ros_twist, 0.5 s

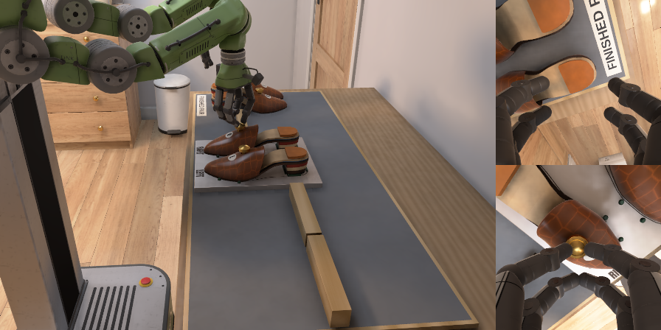R 446 0 106, 2 0 -100, -71 -71 -2, 11, tips 18 -13 145, 18 14 145, -18 6 144, -18 -6 144. L 420 412 129, 0 0 -100, -93 38 0, 61, tips 19 38 146, 18 -38 146, -18 -39 147, -18 38 147. Base. Camera 384 -1086 565, 8 87 -48, 100 -8 1

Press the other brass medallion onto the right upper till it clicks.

right_twist: {linear: {x: -0.002, y: 0.000, z: -0.013}, angular: {x: 0.00, y: 0.01, z: 0.00}}
right_gripper: {position: 0.000}
right_thumb: {thumb_x: 0.000, thumb_y: 0.000, thumb_z: 0.000}
right_index: {index_x: 0.000, index_y: 0.000, index_z: 0.000}
right_middle: {middle_x: 0.000, middle_y: 0.000, middle_z: 0.000}
right_ring: {ring_x: 0.000, ring_y: 0.000, ring_z: 0.000}
left_twist: {linear: {x: -0.001, y: 0.000, z: 0.001}, angular: {x: 0.00, y: 0.00, z: 0.00}}
left_gripper: {position: 0.061}
left_thumb: {thumb_x: 0.000, thumb_y: 0.000, thumb_z: 0.000}
left_index: {index_x: 0.000, index_y: 0.000, index_z: 0.000}
left_middle: {middle_x: 0.000, middle_y: 0.000, middle_z: 0.000}
left_ring: {ring_x: 0.000, ring_y: 0.000, ring_z: 0.000}
cmd_vel: {linear: {x: 0.000, y: 0.000}, angular: {z: 0.000}}
